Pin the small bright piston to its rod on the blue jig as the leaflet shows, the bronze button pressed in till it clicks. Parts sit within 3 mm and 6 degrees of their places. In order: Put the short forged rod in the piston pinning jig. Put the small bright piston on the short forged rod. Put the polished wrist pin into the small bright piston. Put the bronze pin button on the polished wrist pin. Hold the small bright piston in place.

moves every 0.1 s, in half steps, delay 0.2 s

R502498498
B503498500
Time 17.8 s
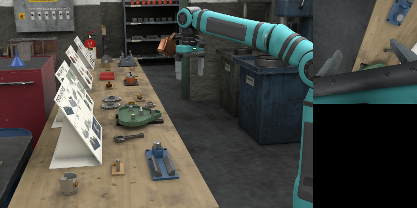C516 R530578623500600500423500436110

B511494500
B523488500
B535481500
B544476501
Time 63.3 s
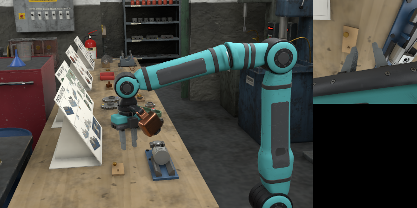C516 R465633569500600500578500563034

R465510496
hold
hold
hold
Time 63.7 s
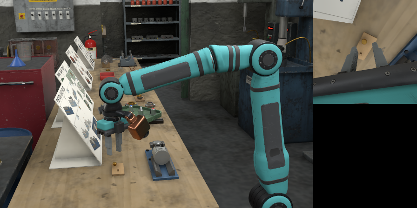C516 R457636568500600500567500574034

hold
R502504500
R502512500
R502524498
R502534498
R502540500
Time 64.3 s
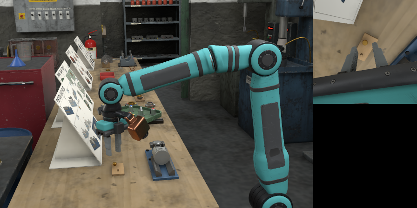C516 R456637568500600500567500574034

R504538499
R502530500
R504520499
hold
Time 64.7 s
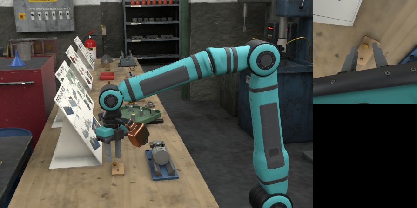C516 R456643568500600500567500574034

hold
R502498500
hold
hold
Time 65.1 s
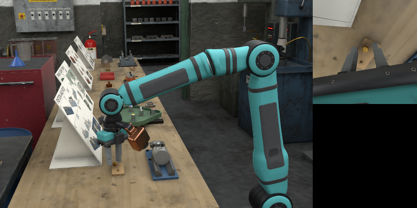C516 R456646568500600500567500574034

R502498500500500500466
hold
hold
hold
hold
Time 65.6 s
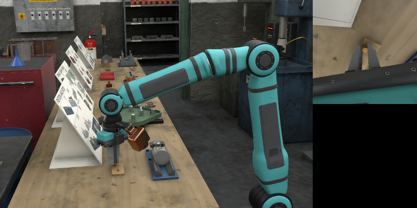C516 R456646568500600500567500574013

hold
R502490500
R502482500
R504466501
R508452501500502500500
R521440502500508500500
R539434503500516500500
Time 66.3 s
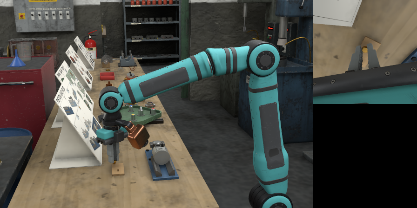C516 R456642568500600500568500574013

R566434506500530500500
R593438509500542500500
R620446511500554500500
R636454512500562500500
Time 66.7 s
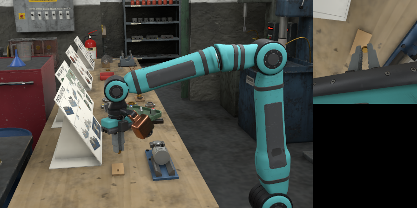C516 R463633569500600500575500566013

R640466511500564500500
R636476510500562498500
R615490507500552498500
R592500503500542498500
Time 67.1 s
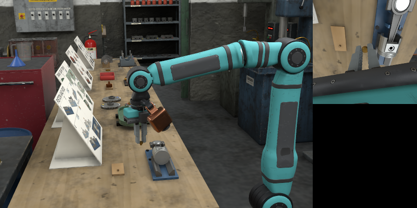C516 R484626570499600501593500537013

R561508501500526500500
R536510499500516500500
hold
hold
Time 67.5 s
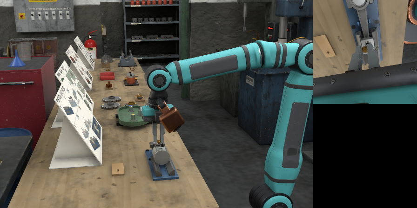C516 R498626571500600501599500515013

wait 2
R502500500
R502504498
R502508498
R504512497
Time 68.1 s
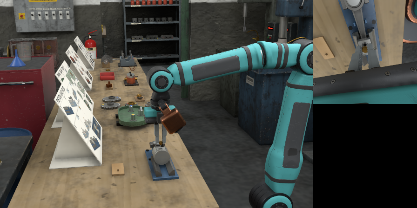C516 R500627571500600501599500513013

R504512499
R504512499
R502512500
R502512500
